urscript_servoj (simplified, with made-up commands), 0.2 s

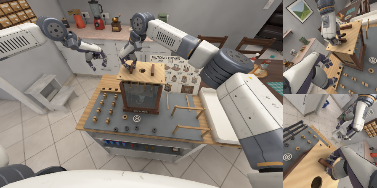R joints 92 0 -78 59 93 -75 -36, 606 117 350, 16 -19 -97, 0 98 -20, 10, tips 16 33 124, 23 58 125, 6 58 124, -9 35 65, -21 40 54. L joints 111 64 -104 100 104 -56 -6, 569 279 368, 0 -1 -100, -77 64 0, 39, tips 15 -20 124, 23 -73 126, 6 -73 125, -10 -40 66, -22 -39 59. Torso joints 866. Base. Head 6 50. Camera 127 10 694, 64 7 -76, 11 -99 0
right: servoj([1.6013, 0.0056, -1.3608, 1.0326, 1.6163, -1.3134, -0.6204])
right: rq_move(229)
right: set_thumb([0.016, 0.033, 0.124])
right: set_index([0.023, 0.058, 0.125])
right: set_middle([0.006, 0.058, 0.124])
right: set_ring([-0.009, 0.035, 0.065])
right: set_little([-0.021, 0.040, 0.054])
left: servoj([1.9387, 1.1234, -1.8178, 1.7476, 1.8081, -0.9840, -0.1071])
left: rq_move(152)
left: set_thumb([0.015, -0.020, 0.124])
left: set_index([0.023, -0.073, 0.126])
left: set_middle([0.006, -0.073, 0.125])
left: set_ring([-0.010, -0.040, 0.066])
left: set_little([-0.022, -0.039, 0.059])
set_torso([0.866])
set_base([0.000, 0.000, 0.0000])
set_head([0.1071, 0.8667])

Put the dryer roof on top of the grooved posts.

right: servoj([1.5941, 0.0030, -1.3649, 1.0358, 1.6079, -1.3066, -0.6182])
right: rq_move(255)
right: set_thumb([0.018, 0.060, 0.112])
right: set_index([0.021, 0.044, 0.119])
right: set_middle([0.005, 0.046, 0.118])
right: set_ring([-0.010, 0.035, 0.065])
right: set_little([-0.021, 0.039, 0.054])
left: servoj([1.9392, 1.1262, -1.8176, 1.7503, 1.8076, -0.9833, -0.1069])
left: set_index([0.023, -0.074, 0.126])
left: set_ring([-0.010, -0.040, 0.065])
set_base([0.000, 0.000, 0.0001])
